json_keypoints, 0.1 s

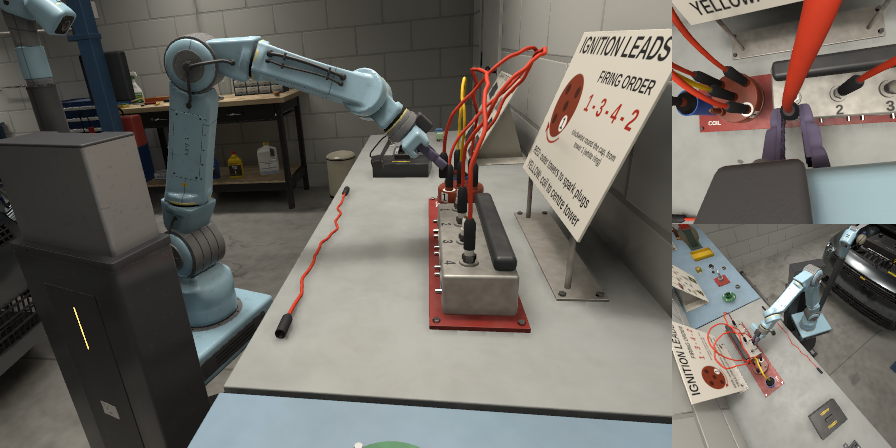R 261 -517 181, 26 -65 -71, -93 -38 0, 15. Base. Camera -602 -761 409, 81 46 -37, 46 -88 -9
{"arm": {"points": [229.4, -438.6, 266.9, 277.4, -510.1, 181.5, 244.9, -523.2, 181.5]}, "base": [0.0, 0.0, 0.000]}

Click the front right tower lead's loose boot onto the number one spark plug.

{"arm": {"points": [232.1, -445.0, 262.8, 273.4, -519.5, 177.7, 254.5, -527.1, 177.6]}, "base": [-0.2, -0.1, 0.000]}
